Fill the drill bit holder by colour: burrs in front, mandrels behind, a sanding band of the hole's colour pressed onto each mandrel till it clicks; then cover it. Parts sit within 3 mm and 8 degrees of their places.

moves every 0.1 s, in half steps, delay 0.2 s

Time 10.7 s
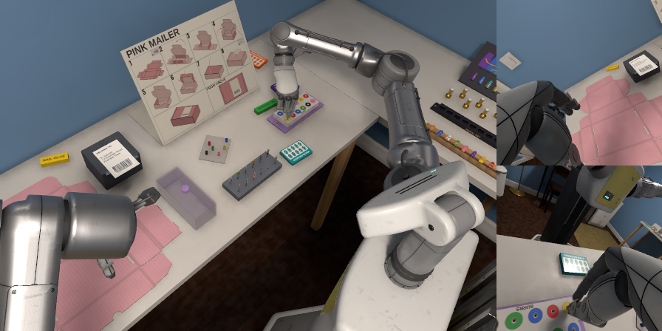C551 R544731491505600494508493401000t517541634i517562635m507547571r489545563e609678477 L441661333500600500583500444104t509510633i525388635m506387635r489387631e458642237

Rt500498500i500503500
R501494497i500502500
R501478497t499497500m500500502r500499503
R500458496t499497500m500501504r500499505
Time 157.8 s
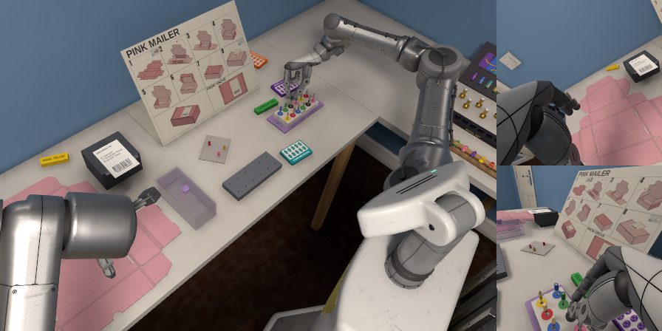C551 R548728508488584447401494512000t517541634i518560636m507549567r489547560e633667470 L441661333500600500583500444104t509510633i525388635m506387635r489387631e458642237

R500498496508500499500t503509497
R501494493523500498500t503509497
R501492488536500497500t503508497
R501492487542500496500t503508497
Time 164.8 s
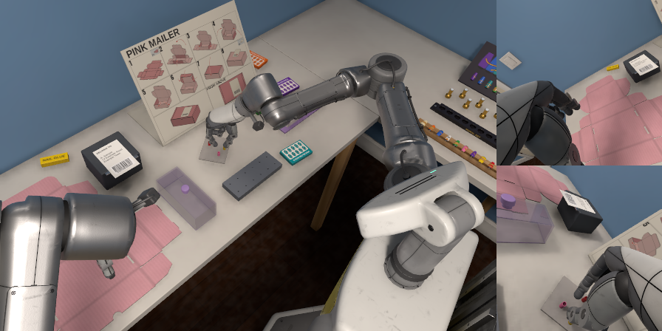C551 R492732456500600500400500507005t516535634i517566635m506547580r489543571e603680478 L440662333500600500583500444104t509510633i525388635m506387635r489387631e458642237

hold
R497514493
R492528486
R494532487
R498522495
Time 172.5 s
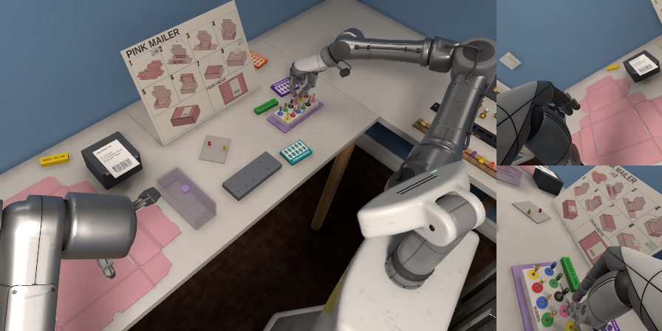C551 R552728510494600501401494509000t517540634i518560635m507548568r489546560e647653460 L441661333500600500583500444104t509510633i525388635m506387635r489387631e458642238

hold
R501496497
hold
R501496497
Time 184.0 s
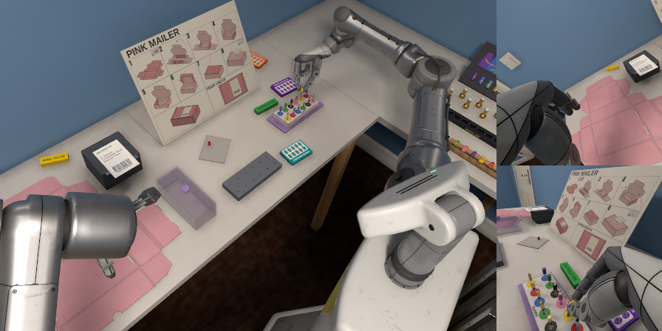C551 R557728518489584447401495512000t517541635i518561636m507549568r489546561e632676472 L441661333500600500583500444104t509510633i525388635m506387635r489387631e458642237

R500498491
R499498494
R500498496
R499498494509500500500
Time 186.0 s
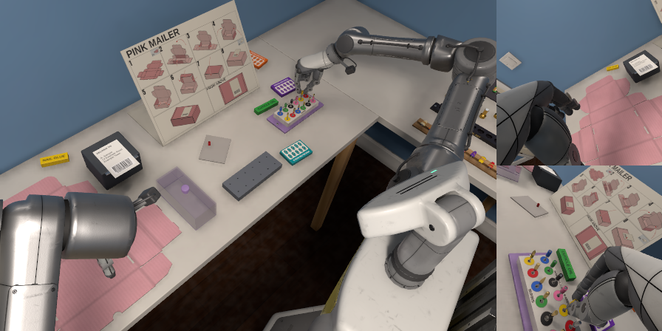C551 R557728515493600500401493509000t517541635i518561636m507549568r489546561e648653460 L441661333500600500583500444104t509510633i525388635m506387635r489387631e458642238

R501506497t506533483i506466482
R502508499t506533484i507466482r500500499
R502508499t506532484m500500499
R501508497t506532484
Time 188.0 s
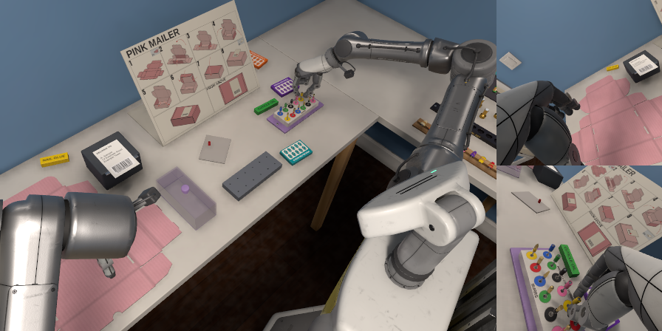C551 R557732515493600500401493509003t516538634i517565635m507549568r489546561e647655461 L441661333500600500583500444104t509510633i525388635m506387635r489387631e458642238

Rm499498507r500499506
Rm499501504r500499505
Ri499499500m500501504
hold
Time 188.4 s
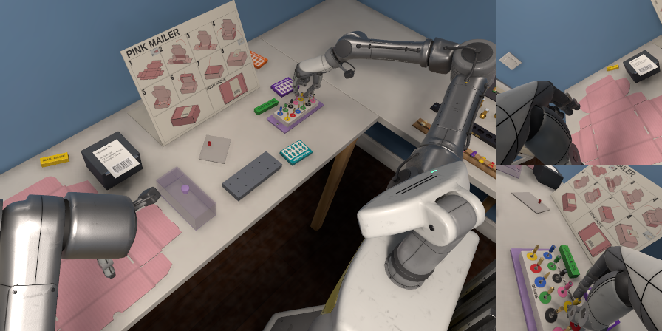C551 R557732515493600500401493509004t516537634i517566635m507547577r489544569e647655461 L441661333500600500583500444104t509510633i525388635m506387635r489387631e458642237

R501494497m500500502
R501476497m500500502
R498454495t500498501i500501500
R485436485
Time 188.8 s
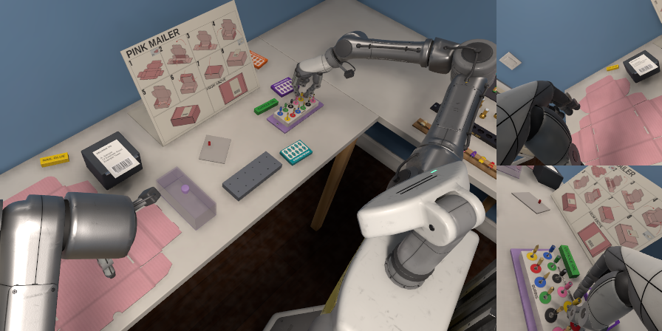C551 R557731515493600500401493509004t516537634i517565636m507548579r489544571e648654460 L441661333500600500583500444104t509510633i525388635m506387635r489387631e458642237

R464432472t500499500
R438454455501500497500i500501500
R418482445
R408498436499498498500
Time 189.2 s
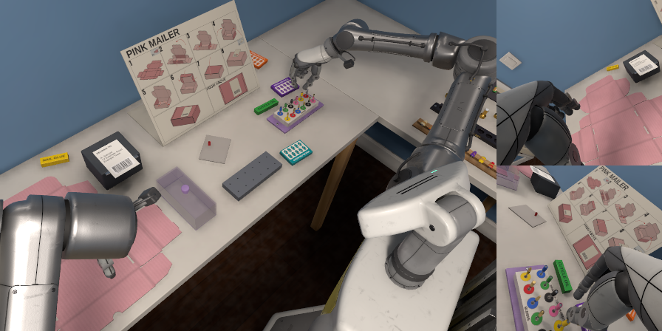C551 R552720511494600501401494509005t516535634i517565636m507548580r489544571e648652459 L441661333500600500583500444104t509510633i525388635m506387635r489387631e458642238

R408500436499498498500
R410502435e451556537
R410506435500500500500e442556537
R409508433500500500500e438566537
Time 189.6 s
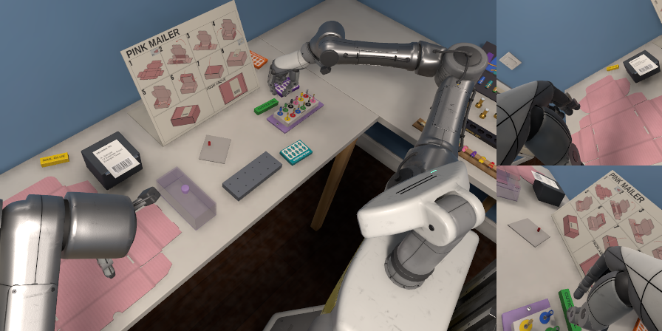C551 R531720498497600500400497508005t516535634i517566635m507548581r489544571e641663467 L441662333500600500583500444104t509510633i525388635m506387635r489387631e458642238

R410514435499500498500e426566535
R411520437e422564531
R411524437500498500500
R413526438502498499500
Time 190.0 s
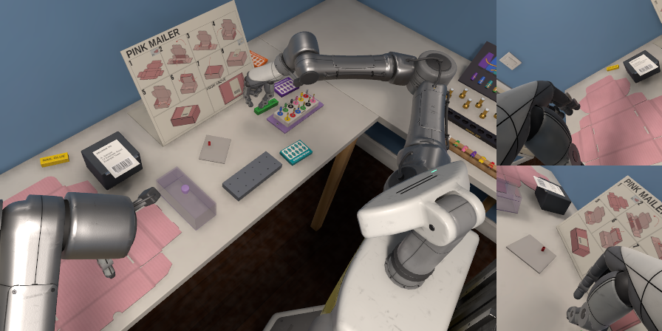C551 R513723485498600500400498508005t516535634i517566635m507548581r489544571e626676474 L441662333500600500583500444104t509510633i525388635m506387635r489387631e458642238

R413528438
R417528441500500500500
R423528445499500498500
R438522453
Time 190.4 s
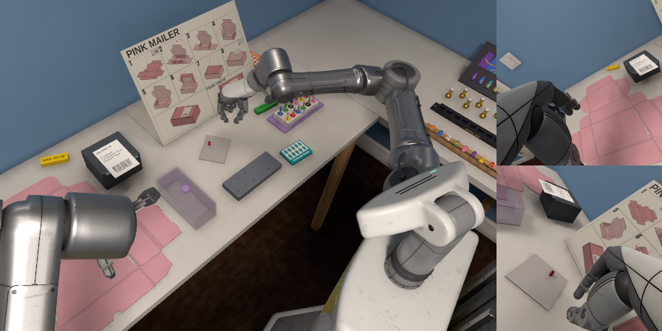C551 R494729473499600500400499507005t516535634i517566635m507548581r489544571e608688477 L440662333500600500583500444104t509510633i525388635m506387635r489387631e458642237

R453514464
R476508480
hold
hold
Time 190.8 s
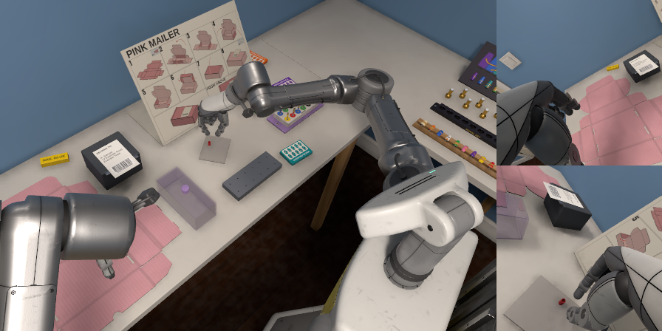C551 R484732465500600500400500507005t516535634i517566635m507548581r489544571e596693477 L440662333500600500583500444104t509510633i525388635m506387635r489387631e458642237

hold
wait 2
R501498502
hold
hold
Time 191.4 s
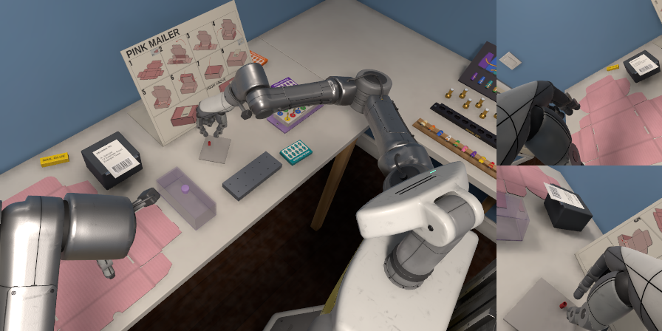C551 R484733465500600500400500507005t516535634i517566635m507548581r489544571e596694477 L440662333500600500583500444104t509510633i525388635m506387635r489387631e458642237

hold
R499514492
R493528485
R494532487
R498524495
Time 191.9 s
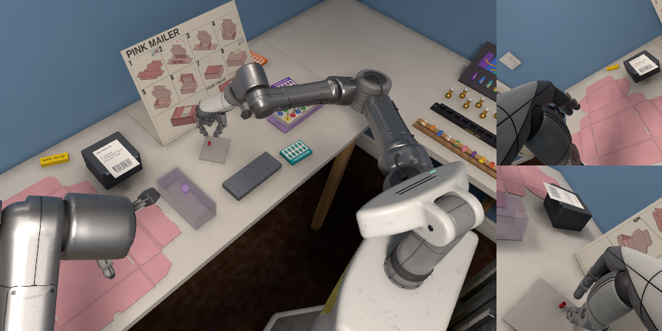C551 R484735465500600500400500507005t516535634i517566635m507548581r489544571e596696476 L441662333500600500583500444104t509510633i525388635m506387635r489387631e458642237

R502514499
R503508501
R502504499
hold
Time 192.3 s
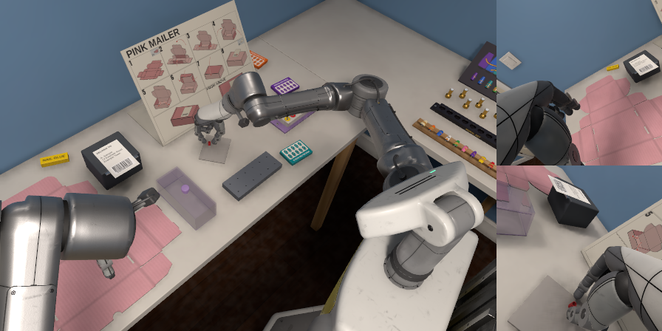C551 R483739464500600500400500507005t516535634i517566635m507548581r489544571e595698476 L440662333500600500583500444104t509510633i525388635m506387635r489387631e458642237

hold
Rt500501500i500498500
Rt500504500i500495500
hold
Rt501504500i501495500
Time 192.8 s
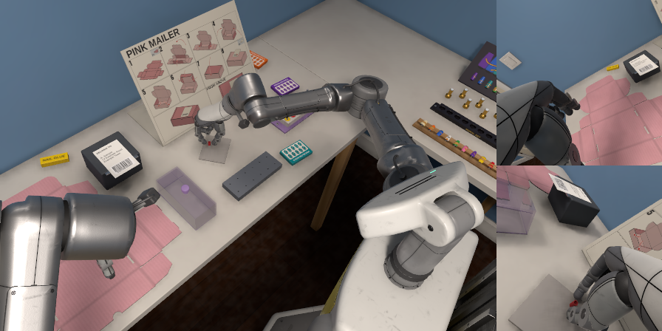C551 R483740464500600500400500507005t516536634i517565636m507548581r489544571e595698476 L440662333500600500583500444104t509510633i525388635m506387635r489387631e458642237

Rt501504500i501495500
Rt500502500
Rt500502499i500497498m500499499r500500499
Ri500497498m500499497r500500498
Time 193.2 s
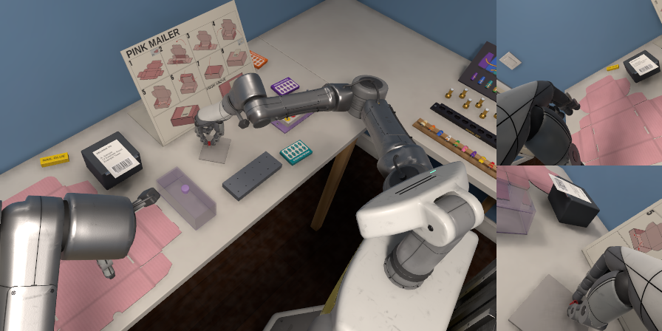C551 R483740464500600500400500507000t517539634i518561636m507548581r489544571e595698476 L440662333500600500583500444104t509510633i525388635m506387635r489387631e458642237

Ri500498499
Rm500500497r500500498
hold
hold
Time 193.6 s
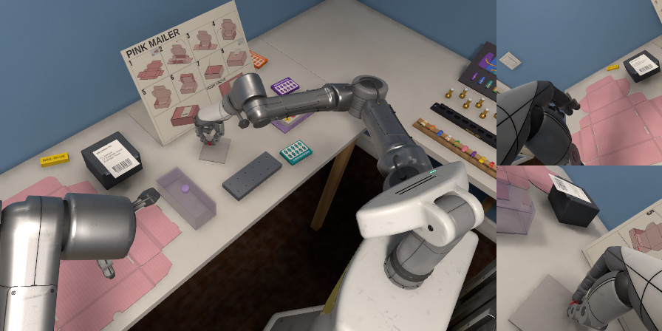C551 R483740464500600500400500507000t517539634i517560636m507547578r489544569e595698476 L440662333500600500583500444104t509510633i525388635m506387635r489387631e458642237

R502480499t501504499i501496498m500500499r500500499
R506462504498500501500t500507498i501493497m500500497r500501497
R523448518494500501500t501508497i501492497
R546448534489500500500t501508498i501493498m500500497r500500497
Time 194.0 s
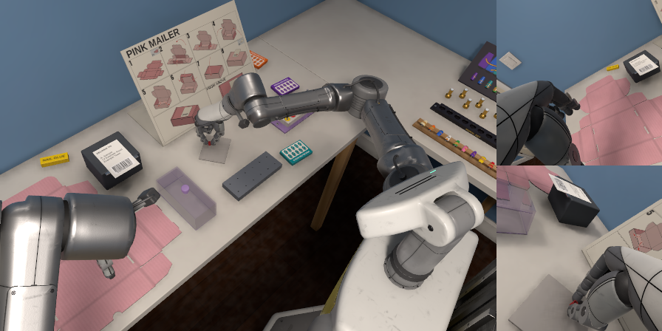C551 R483739464500600500400500507000t517539634i517560636m507547576r489544568e595698476 L440662333500600500583500444104t509510633i525388635m506387635r489387631e458642237

R569458552484500503500t501508498m500500497r500501497
R584474565482500504500t500507498m500500497
R593484575482502504500m500500497r500501497
R595486576482502504500e583456489 Le497502503
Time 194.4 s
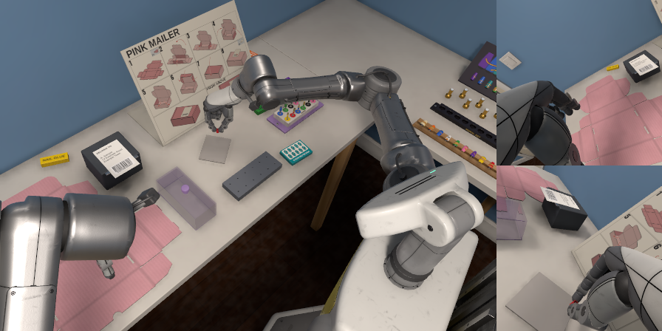C551 R493729472498600492400499507000t517540634i517560635m507547572r489545563e610688477 L440662333500600500583500444104t509510633i525388635m506387635r489387631e458642237

R594486574481502502500m500501497r500501498
R592484573481502502500
R592484573483502501500
R594484572484500503500
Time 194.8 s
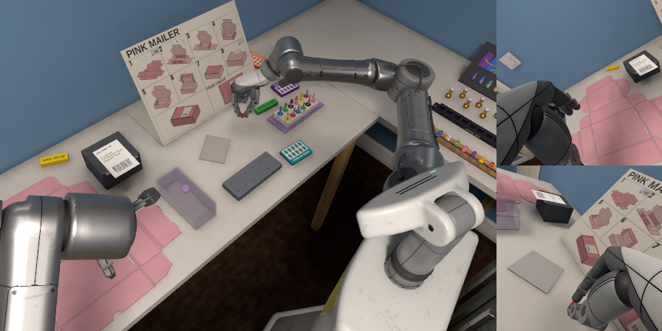C551 R512726486496598479400497509000t517540634i517559635m507548569r489546561e626680474 L441661333500600500583500444104t509510633i525388635m506387635r489387631e458642237

R594486572482500504500
R593486570481500502500
R591486571481502502500
R591486571483502501500
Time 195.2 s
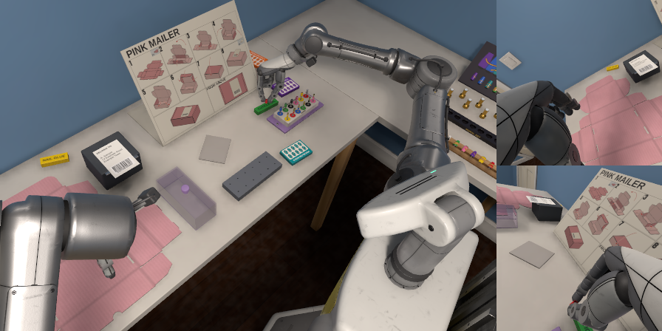C551 R530723501492594467401495510000t517540634i517559635m507548568r489547561e634676471 L441661333500600500583500444104t509510633i525388635m506387635r489387631e458642237

R593488570483500501500e493510503
R592490568483500501500e482514508
R584500565483500501500e468522512
R573514555485500500500
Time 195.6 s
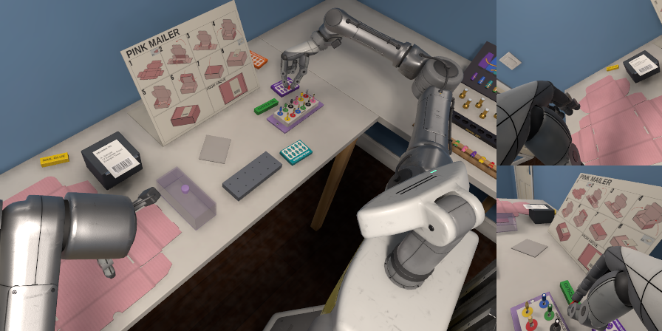C551 R549720515490589456401494511000t517540634i517559635m507548568r489547561e635677471 L441661333500600500583500444104t509510633i525388635m506387635r489387631e458642237

R546530534487500499500
R522540514490500498500
R504528500
R500510496
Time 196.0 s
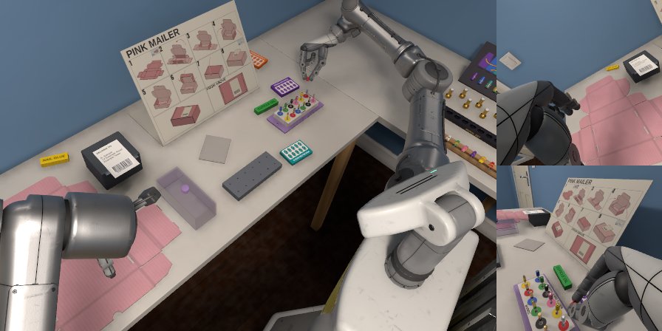C551 R562723525488584447401493513000t517540634i517559635m507548568r489547561e629682473 L441661333500600500583500444104t509510633i525388635m506387635r489387631e458642237

hold
hold
hold
hold
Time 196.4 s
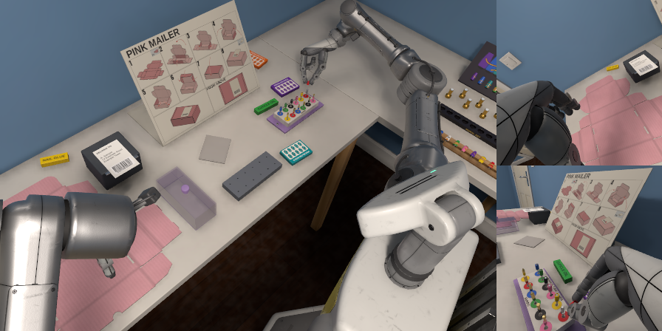C551 R562726525489584446401494513000t517540634i517559635m507548568r489547561e629683473 L441661333500600500583500444104t509510633i525388635m506387635r489387631e458642237

R498498496
hold
hold
hold
R502500490
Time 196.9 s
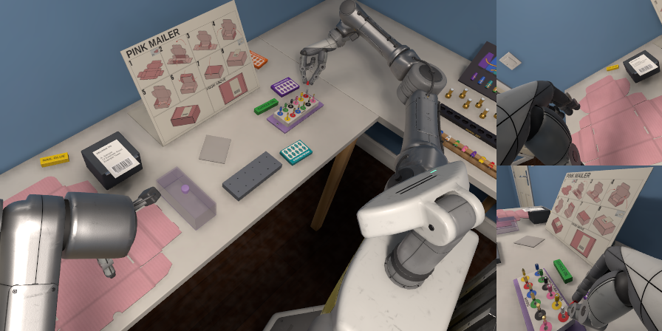C551 R562726525489584446401495513000t517540634i517559635m507548568r489547561e629683473 L441661333500600500583500444104t509510633i525388635m506387635r489387631e458642237

R503502483
R503502481
R501502487
R500504491
hold
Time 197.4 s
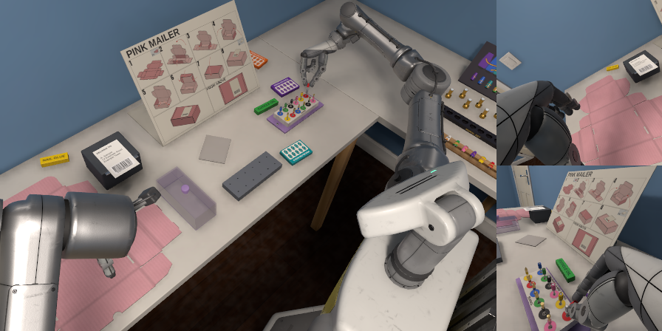C551 R562727523489584446401495513000t517540634i517559635m507548568r489547561e632682472 L441661333500600500583500444104t509510633i525388635m506387635r489387631e458642237

R499500494
R499498492
R500498491
R501496493
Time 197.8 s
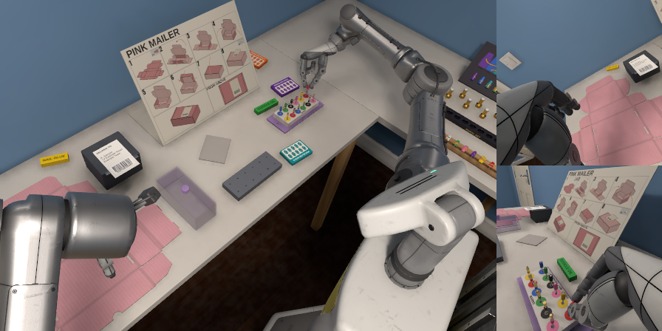C551 R562728522489584446401495513000t517540634i517559635m507548568r489547561e633682472 L441661333500600500583500444104t509510633i525388635m506387635r489387631e458642237

R501498493
R500498496503500501500
R499498494517500499500
R500494489531500497500
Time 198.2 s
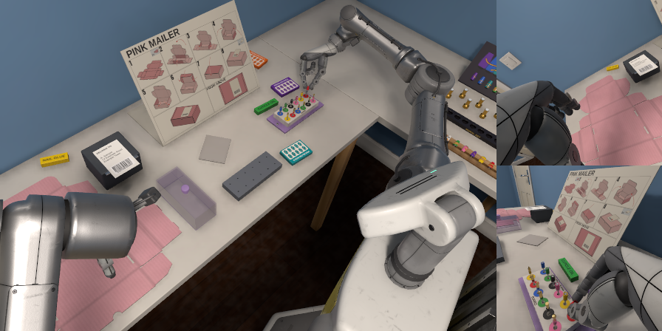C551 R562728521489584446401495513000t517540634i517559635m507548568r489547561e634682471 L441661333500600500583500444104t509510633i525388635m506387635r489387631e458642237

R500492485540500497500
R501492487540500497500
R499494487540500497500
R499496487540500497500
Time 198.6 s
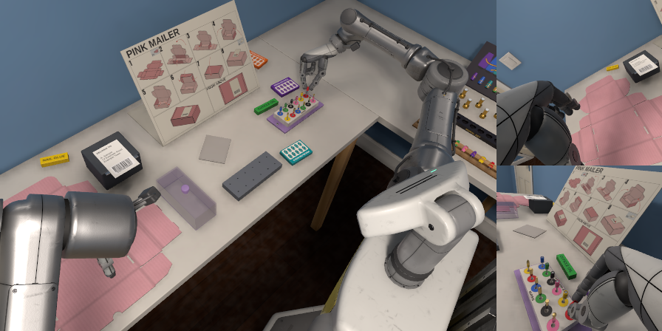C551 R562728520490592462401494511000t517540634i517559635m507548568r489547561e641675468 L441661333500600500583500444104t509510633i525388635m506387635r489387631e458642237

R501498487540500497500
R501498487539500498500
R500498489526500499500
hold
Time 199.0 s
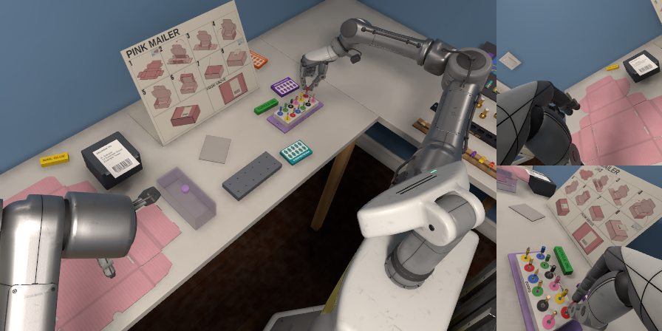C551 R561728519493600493401494509000t517540634i517559635m507548568r489547561e648657461 L441661333500600500583500444104t509510633i525388635m506387635r489387631e458642238

hold
hold
hold
hold
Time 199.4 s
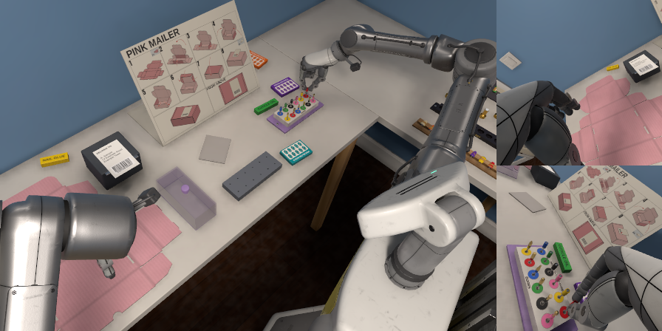C551 R561728519493600501401493509000t517540634i517559635m507548568r489547561e648654460 L441661333500600500583500444104t509510633i525388635m506387635r489387631e458642238

R504496498
R504496498
R504496498
hold
hold
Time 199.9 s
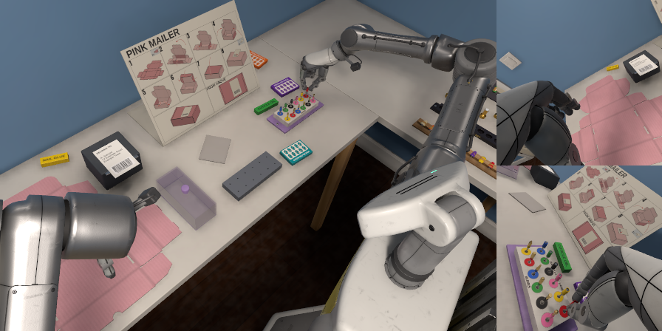C551 R561728519493600501401493509000t517540634i517559635m507548568r489547561e648654460 L441661333500600500583500444104t509510633i525388635m506387635r489387631e458642238

hold
R501500497t502516495i503485494m500500501r500499501
R501504497t503527488i505474487
R501506497t504532484i506469483
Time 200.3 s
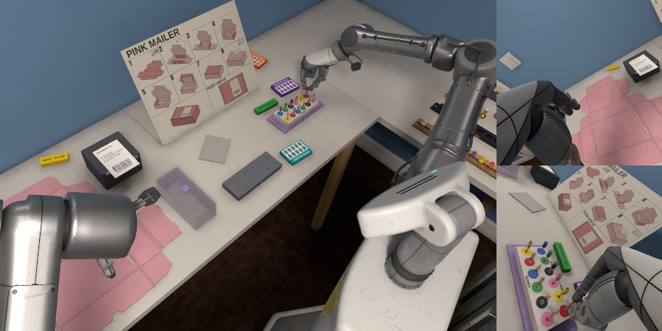C551 R562728519493600501401493509000t517540634i518559635m507548568r489546561e648654460 L441661333500600500583500444104t509510633i525388635m506387635r489387631e458642238

R501508497t504532484i506468482m500500499
R501508497t504531485r500501499
R501510497t504531485
R501510497t504531485
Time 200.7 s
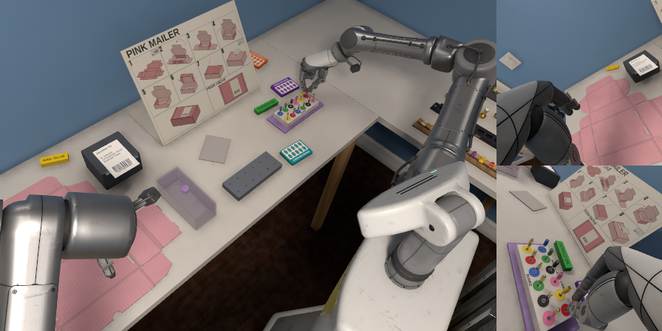C551 R561730519493600501401493509000t517542633i518559635m507548568r489546561e648655460 L441661333500600500583500444104t509510633i525388635m506387635r489387631e458642238

R501514497t504531485
R502518499t504531485
R502518499t503524490i505475488
R502514499t501508497i502491497
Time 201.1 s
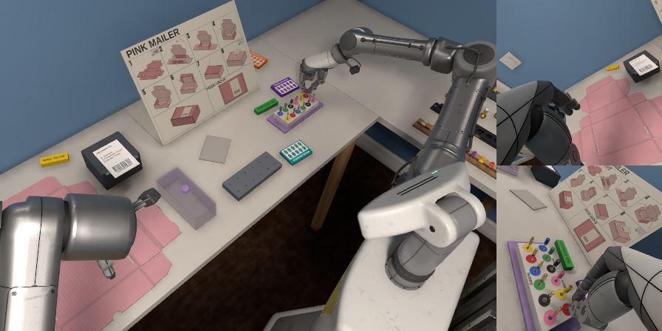C551 R561731519493600501401493509000t517542633i518559635m507548568r489547560e648656460 L441661333500600500583500444104t509510633i525388635m506387635r489387631e458642238

R504508498t500499500i500501500
R502498499
Rt500499500
Ri500500499
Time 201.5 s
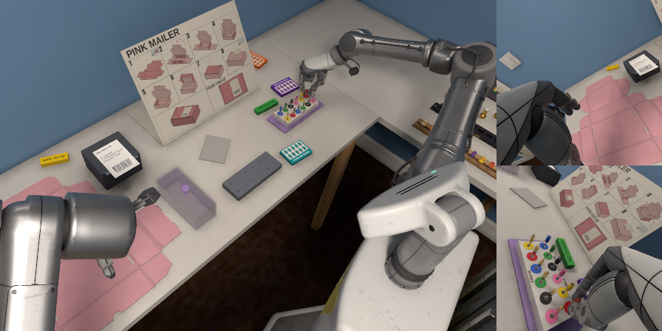C551 R561732519493600501401493509000t517540633i518561635m507548568r489547560e648657461 L440662333500600500583500444104t509510633i525388635m506387635r489387631e458642238

R501496497t500498500i500502500
hold
hold
Ri499501500m500500502r500499503
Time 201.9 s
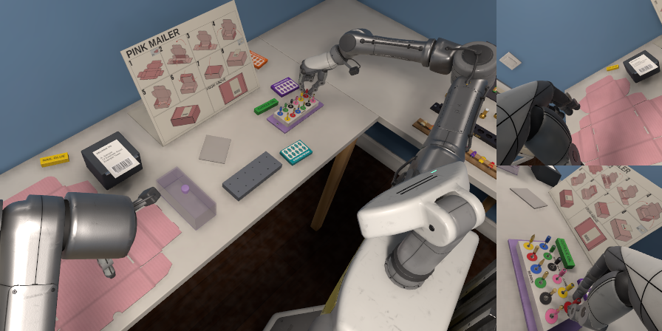C551 R561732519493600501401493509001t517538634i518562635m507548568r489547560e648656461 L441661333500600500583500444104t509510633i525388635m506387635r489387631e458642238

Rt500499500i499502500m500500505r500499506
Rt500499501m500499504
R501494497m499499508r500499506
R501474497m499500505r500498505
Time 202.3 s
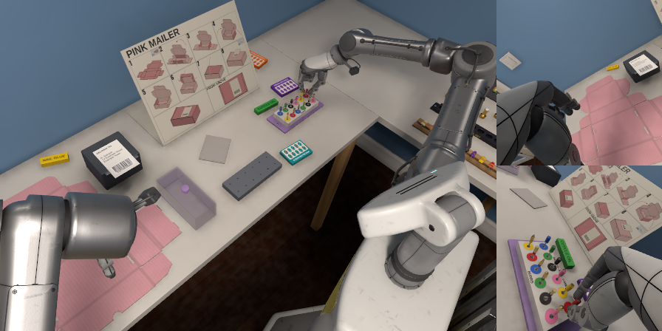C551 R561732519493600501401493509003t516537634i517564635m507548571r489546565e648656460 L441661333500600500583500444104t509510633i525388635m506387635r489387631e458642238

R499450494m500501504r500498504
R487430480500498500500m500500502
R470428458500496500500t500498500i500501500m500500502
R449444435500494500500t499495500i499505500m500500502r500500501
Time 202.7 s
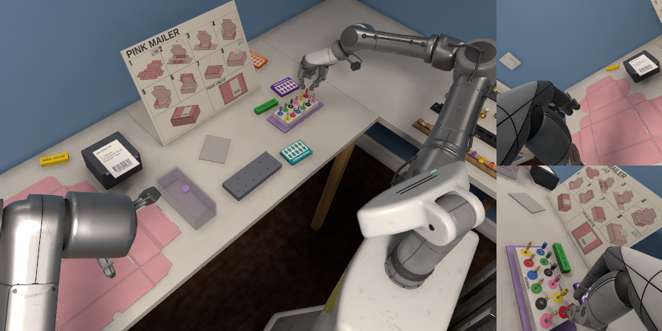C551 R560724518493600501401493508004t516537635i517565635m507548577r489543571e648651459 L441661333500600500583500444104t509510633i525388635m506387635r489387631e458642238

R435464417500494500500t499492500i500508500m500500502
R429478409500494500500t499491500i500510500
R428482407498492501500i500507500
R426484408498492501500
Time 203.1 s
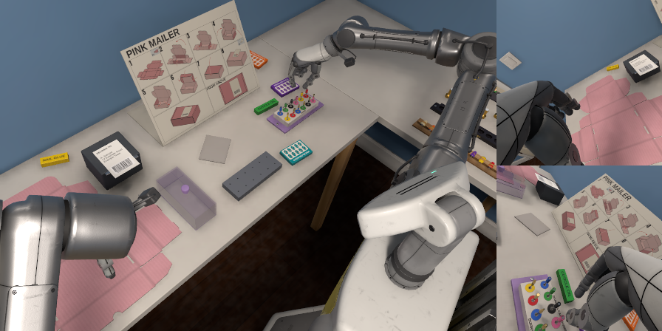C551 R550716505494600501400494505012t515531635i517570635m507548580r489543571e648648457 L441661333500600500583500444104t509510633i525388635m506387635r489387631e458642238

R426486408498494501500e486566533
R426488408501494502500e475576537
R425490406501494502500
R426494408499494503500
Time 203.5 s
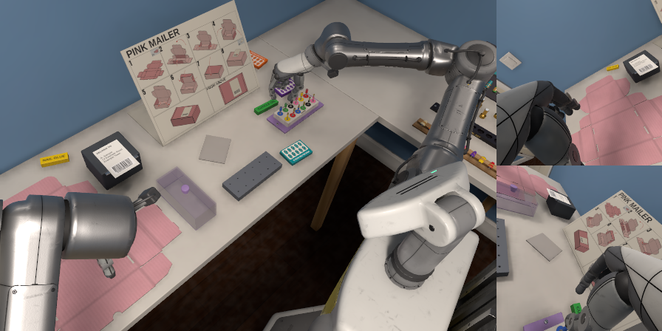C551 R535713487494600500400494500019t515526634i517576635m507547580r489543572e647656461 L441661333500600500583500444104t509510633i525388635m506387635r489387631e458642238

R426496408498492501500
R426498408498492501500
R428498407500494500500
R428500407501494502500
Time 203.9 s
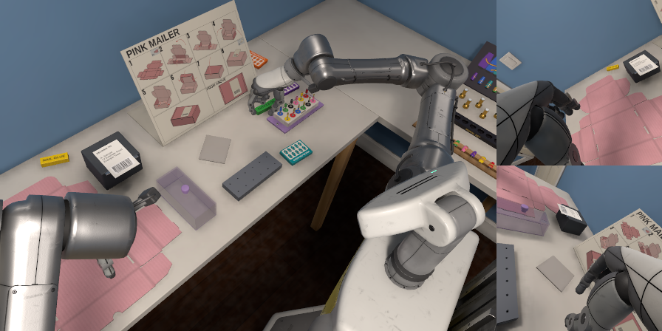C551 R517712466494600500400494495019t515526634i517576635m507547580r489543572e632677472 L441661333500600500583500444104t509510633i525388635m506387635r489387631e458642238

R428500407499492503500
R426502408498492501500
R426504408500494500500
R428508407501494502500
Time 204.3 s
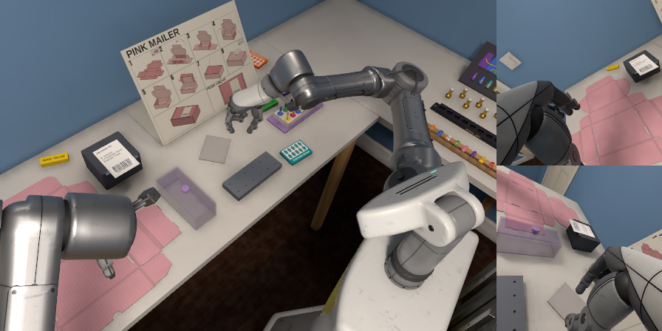C551 R502713448494600499401494490019t515526634i517576635m507547580r489543572e611688477 L441661333500600500583500444104t509510633i525388635m506387635r489387631e458642238

R429510409501494502500
R429512409499492503500
R429512409498492501500
R432514412500494500500
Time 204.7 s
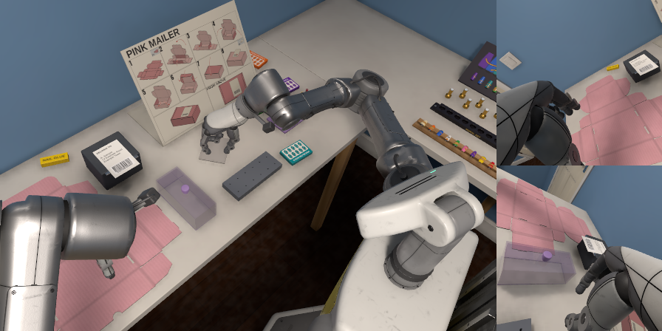C551 R487715429494600499401494486019t515526634i517576635m507547580r489543572e587696476 L440662333500600500583500444104t509510633i525388635m506387635r489387631e458642237

R435514419501494502500
R447512431
R462508449499496503500
R481504471
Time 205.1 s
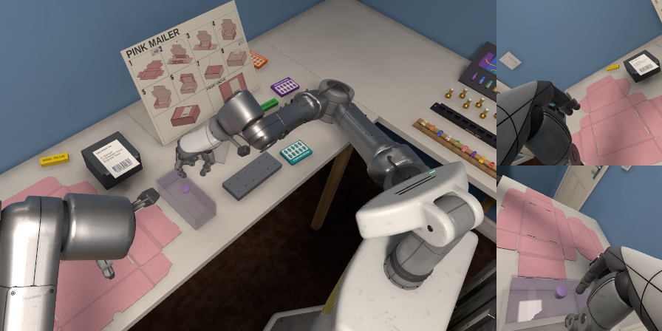C551 R473718413494600499402494482019t515526634i517576635m507547580r489543572e566700470 L440662333500600500583500444104t509510633i525388635m506387635r489387631e458642237

hold
hold
R503498501500500500500
hold
